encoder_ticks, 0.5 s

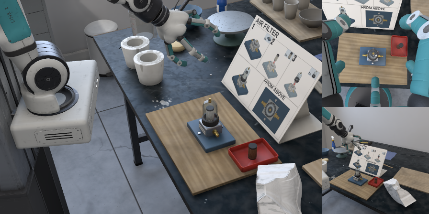R joints -20 -18 145 -8 9 149, 481 150 1180, 65 22 -73, -32 -79 -52, 122, tips 0 -69 146, 66 -21 146, 41 56 146, -41 56 147, -66 -21 147. Torso joints 763. Camera 385 -1021 1825, -2 80 -59, 100 -3 -8
1819,1846,3701,1959,2152,3742,122,0,-69,146,66,-21,146,41,56,146,-41,56,147,-66,-21,147,763

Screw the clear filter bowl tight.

done
